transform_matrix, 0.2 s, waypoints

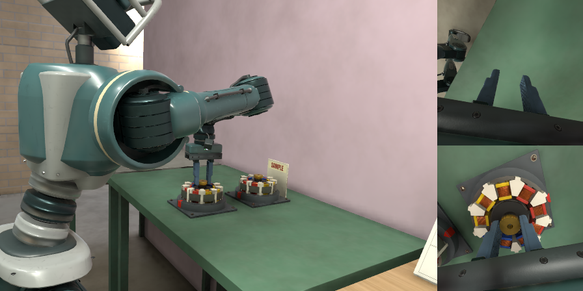R 441 77 908, -1 -1 -100, -95 31 0, 31. L 417 367 952, 0 -1 -100, 97 22 0, 35. Base. Camera -286 -784 1206, 67 73 -16, 74 -67 5
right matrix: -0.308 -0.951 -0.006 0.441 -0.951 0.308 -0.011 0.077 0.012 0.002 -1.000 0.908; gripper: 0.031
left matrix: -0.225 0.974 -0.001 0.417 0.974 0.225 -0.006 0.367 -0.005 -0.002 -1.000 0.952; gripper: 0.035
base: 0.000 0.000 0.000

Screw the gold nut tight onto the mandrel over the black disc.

right matrix: -0.706 -0.708 -0.001 0.443 -0.708 0.706 -0.007 0.076 0.006 -0.004 -1.000 0.908; gripper: 0.000
left matrix: -0.225 0.974 -0.001 0.418 0.974 0.225 -0.005 0.367 -0.005 -0.002 -1.000 0.951
